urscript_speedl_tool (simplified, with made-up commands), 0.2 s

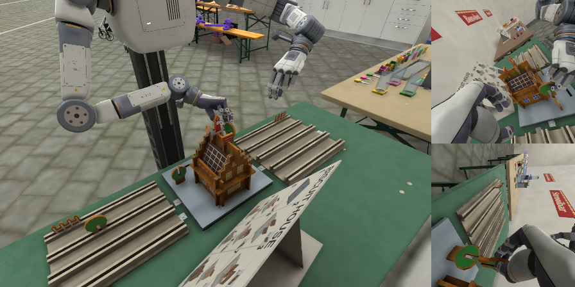R 21 473 691, 46 65 -60, 81 -3 59, 2, tips 15 37 124, 24 53 126, 6 55 125, -10 43 56, -22 42 51. L 190 345 681, -14 97 -18, 60 23 76, 31, tips 15 -24 124, 24 -70 125, 7 -70 125, -10 -40 66, -21 -39 60. Base. Camera 618, -2 63 78, 100 4 0

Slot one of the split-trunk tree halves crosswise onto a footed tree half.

right: speedl(in_tool([0.020, 0.001, 0.015, -0.05, 0.10, 0.05]), a=5)
right: rq_move(254)
right: set_thumb([0.000, 0.000, 0.000])
right: set_index([0.000, 0.000, 0.000])
right: set_middle([0.000, 0.000, 0.000])
right: set_ring([0.000, 0.000, 0.000])
right: set_little([0.000, 0.000, 0.000])
left: speedl(in_tool([0.000, 0.000, 0.000, 0.00, 0.00, 0.00]), a=5)
left: rq_move(172)
left: set_thumb([0.000, 0.000, 0.000])
left: set_index([0.000, 0.000, 0.000])
left: set_middle([0.000, 0.000, 0.000])
left: set_ring([0.000, 0.000, 0.000])
left: set_little([0.000, 0.000, 0.000])
set_base([0.000, 0.000, 0.00])
